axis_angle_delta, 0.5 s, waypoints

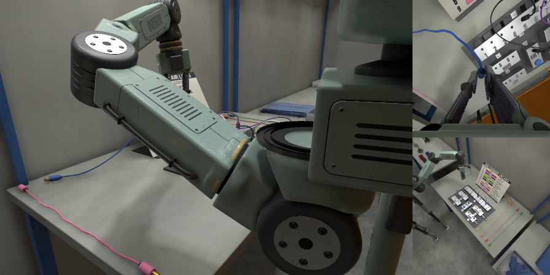R 603 -359 218, -11 -7 -99, -73 -67 13, 15. Base. Camera 219 313 362, 40 -87 -31, -91 -41 -2

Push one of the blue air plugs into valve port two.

position: 1.1 -9.2 -4.0; rotation: -0.66 -0.68 -0.32 37.8; gripper: 0.0
